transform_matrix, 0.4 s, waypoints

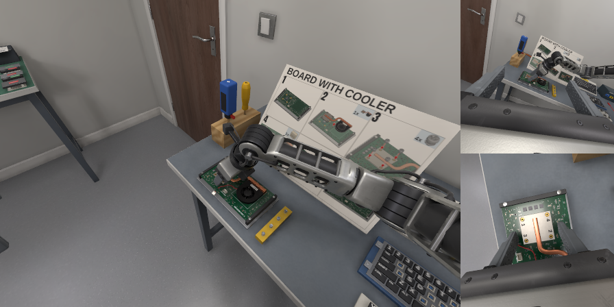R 497 -72 36, 37 24 -90, 55 -83 0, 70. L 291 266 269, 61 -79 -7, -77 -61 18, 110. Base. Head -10 45. Camera 120 -14 505, 70 -12 -71, -17 -98 0
right matrix: 0.750 0.552 0.366 0.497 0.497 -0.834 0.239 -0.072 0.437 0.003 -0.900 0.036; gripper: 0.070
left matrix: 0.187 -0.767 0.613 0.291 0.059 -0.615 -0.787 0.266 0.981 0.184 -0.070 0.269; gripper: 0.110
base: 0.000 0.000 0.000
head: -0.174 0.786

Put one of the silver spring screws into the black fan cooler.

right matrix: 0.750 0.551 0.365 0.494 0.498 -0.834 0.237 -0.073 0.436 0.004 -0.900 0.057; gripper: 0.030
head: -0.176 0.786
